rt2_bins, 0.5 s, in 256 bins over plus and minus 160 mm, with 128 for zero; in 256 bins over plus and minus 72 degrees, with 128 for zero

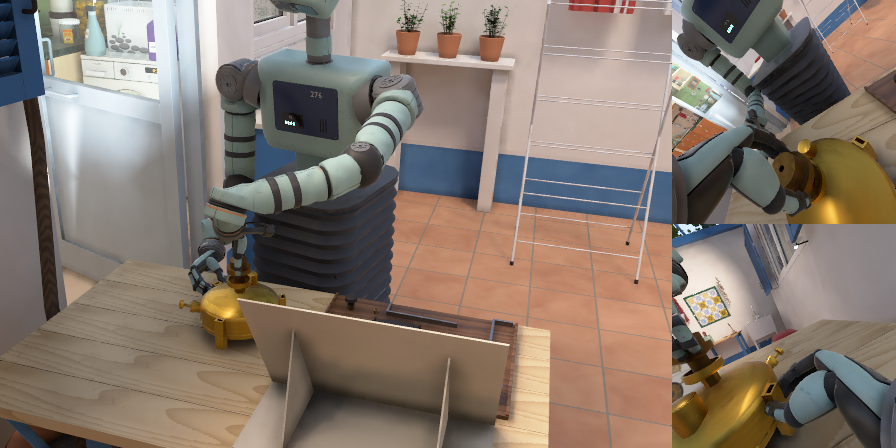R 470 -5 54, 37 86 -36, 92 -39 0, 14, tips 13 25 104, 17 51 105, 4 52 105. L 503 86 149, -1 -1 -100, 82 57 -1, 46, tips 13 -9 104, 20 -68 105, 5 -67 105. Base. Camera 1546 877 805, -81 -44 -39, -48 87 3

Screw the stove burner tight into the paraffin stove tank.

0 128 128 128 128 128 128 254 128 128 128 128 128 128 128 128 128 128 128 128 128 128 128 73 128 146 130 129 115 129 128 114 130 128 128 128
